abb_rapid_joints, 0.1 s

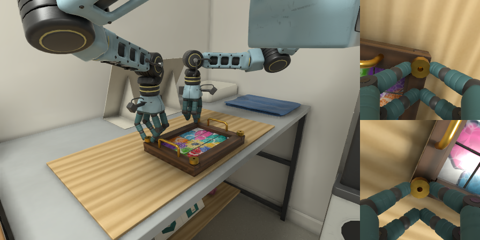R joints 37 28 -59 95 -135 93 118, 435 -112 56, -1 0 -100, -41 91 0, 18, tips 19 -17 130, 19 17 131, -19 6 126, -19 -7 127. L joints 66 33 -97 98 -114 73 81, 421 101 56, 0 0 -100, 98 19 0, 18, tips 19 17 130, 19 -17 131, -19 -7 127, -19 6 126. Torso joints 788. Base. Camera -76 490 332, 65 -68 -34, -72 -69 -1
T_ROB_R: MoveAbsJ [36.7,28.0,-59.0,95.2,-134.8,92.9,118.4], vmax, fine, tool0;
T_ROB_R: g_MoveTo 17.5;
T_ROB_R: Set_thumb [18.9,-16.9,130.2];
T_ROB_R: Set_index [18.6,16.8,130.7];
T_ROB_R: Set_middle [-18.6,5.6,126.4];
T_ROB_R: Set_ring [-18.6,-6.6,126.7];
T_ROB_L: MoveAbsJ [66.4,33.2,-97.4,98.1,-113.7,73.3,80.7], vmax, fine, tool0;
T_ROB_L: g_MoveTo 17.7;
T_ROB_L: Set_thumb [18.9,17.2,130.4];
T_ROB_L: Set_index [18.6,-16.6,130.7];
T_ROB_L: Set_middle [-18.6,-6.7,126.9];
T_ROB_L: Set_ring [-18.6,5.7,126.4];
Set_torso [788.1];
Set_base [0.0,0.0,0.0];

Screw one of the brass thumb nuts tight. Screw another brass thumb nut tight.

T_ROB_R: MoveAbsJ [31.9,26.9,-52.5,96.0,-139.2,95.5,147.5], vmax, fine, tool0;
T_ROB_R: g_MoveTo 2.4;
T_ROB_R: Set_thumb [18.9,-4.9,126.2];
T_ROB_R: Set_index [18.6,-2.2,122.7];
T_ROB_R: Set_middle [-18.6,-1.4,123.4];
T_ROB_R: Set_ring [-18.6,0.4,123.7];
T_ROB_L: MoveAbsJ [69.1,34.0,-101.3,100.8,-112.6,71.3,47.7], vmax, fine, tool0;
T_ROB_L: g_MoveTo 2.5;
T_ROB_L: Set_thumb [18.8,5.9,126.6];
T_ROB_L: Set_index [18.6,2.3,122.7];
T_ROB_L: Set_middle [-18.6,-0.6,123.8];
T_ROB_L: Set_ring [-18.6,-1.3,123.4];
Set_base [-0.1,-0.1,0.0];
